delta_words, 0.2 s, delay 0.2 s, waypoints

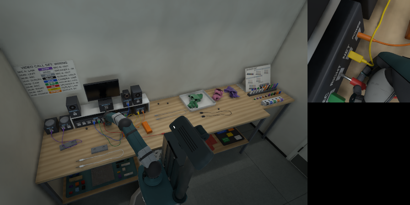R -458 1254 1107, -79 57 22, 61 75 26, 2, tips 17 34 106, 18 57 109, 6 45 63. Base. Camera 1282, 2 66 75, 100 -3 0

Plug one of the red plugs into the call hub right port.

R left 1 up 2 away 1 tipleft 1 close 2t502515493i503485491m500500500 B500500500
